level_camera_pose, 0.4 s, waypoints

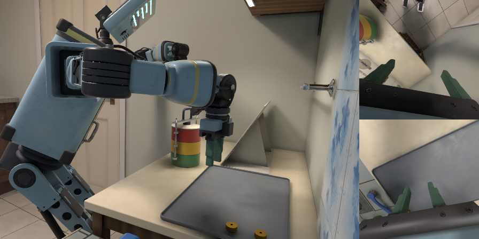R 108 220 669, 0 100 0, 56 0 83, 41. L -3 51 1305, 0 100 0, -22 0 98, 110. Base. Camera 346, 1 16 99, 100 -4 0
R527555417500600500556500583041 L499513576500600500478500598110 B500500500

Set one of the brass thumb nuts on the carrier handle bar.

R535574381500600500556500583041
